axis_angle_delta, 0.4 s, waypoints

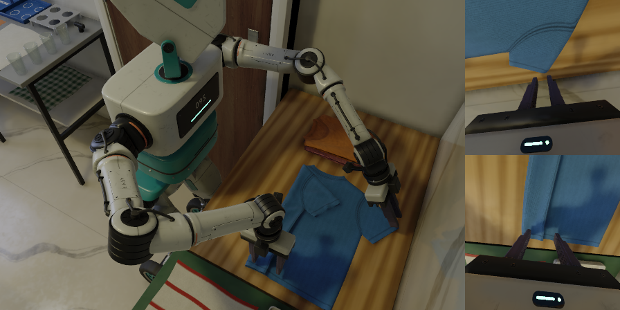R 470 -199 40, 7 0 -100, 100 1 7, 62. L 738 104 53, 54 0 -84, 0 100 0, 25. Base. Camera 606 -618 1013, -32 56 -77, 87 50 -1

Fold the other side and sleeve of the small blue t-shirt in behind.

right position: 2.6 -0.2 1.4; rotation: 0.02 1.00 0.06 1.0; gripper: 4.6
left position: 0.1 0.2 -0.6; rotation: -0.22 -0.79 0.58 0.9
base: 0.0 0.0 0.0
